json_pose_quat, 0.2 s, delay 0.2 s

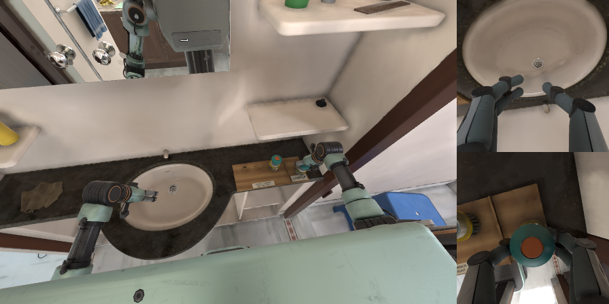R 490 -465 865, 23 -4 -97, -19 -98 -1, 36, tips 0 -28 146, 12 24 146, -12 25 146. L 421 300 933, 32 -12 -94, 34 94 0, 30, tips 0 24 145, 12 -23 147, -12 -23 147. Base. Camera 125 -10 1604, 57 -8 -82, -14 -99 0
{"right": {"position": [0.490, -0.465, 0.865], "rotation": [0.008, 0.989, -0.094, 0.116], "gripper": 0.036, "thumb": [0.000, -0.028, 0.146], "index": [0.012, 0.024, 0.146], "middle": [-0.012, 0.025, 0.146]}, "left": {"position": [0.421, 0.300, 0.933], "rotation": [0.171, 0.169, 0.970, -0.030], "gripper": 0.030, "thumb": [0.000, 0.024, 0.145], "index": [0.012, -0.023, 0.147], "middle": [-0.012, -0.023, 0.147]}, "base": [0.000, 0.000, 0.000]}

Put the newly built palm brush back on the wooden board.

{"right": {"position": [0.490, -0.465, 0.859], "rotation": [0.009, 0.989, -0.093, 0.117], "gripper": 0.021, "thumb": [0.000, -0.004, 0.137], "index": [0.012, 0.007, 0.140], "middle": [-0.012, 0.004, 0.138]}, "left": {"position": [0.420, 0.300, 0.933]}}
